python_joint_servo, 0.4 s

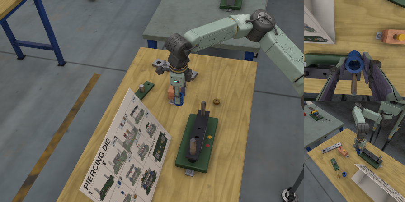R joints 44 113 -82 92 -67 96 48, 742 52 167, 2 0 -100, 5 -100 0, 36. Torso joints 591. Base. Camera 520 863 1048, 26 -63 -73, -95 -30 -8
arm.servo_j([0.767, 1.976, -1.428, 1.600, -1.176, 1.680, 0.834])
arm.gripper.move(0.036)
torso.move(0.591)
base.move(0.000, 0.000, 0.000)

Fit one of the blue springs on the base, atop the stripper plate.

arm.servo_j([0.910, 1.999, -1.227, 1.814, -1.075, 1.767, 1.012])
arm.gripper.move(0.000)
